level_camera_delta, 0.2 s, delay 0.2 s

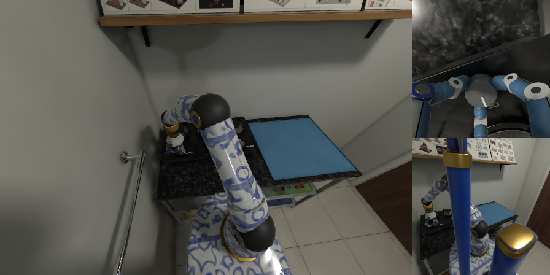R -162 663 465, 1 100 1, -74 0 68, 33, tips 0 -24 146, 20 12 146, -22 12 146. Base. Camera 761, 0 76 65, 100 0 0

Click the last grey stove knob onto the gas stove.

R500497500500500500505t500497499i502501500m497502500 B500500500
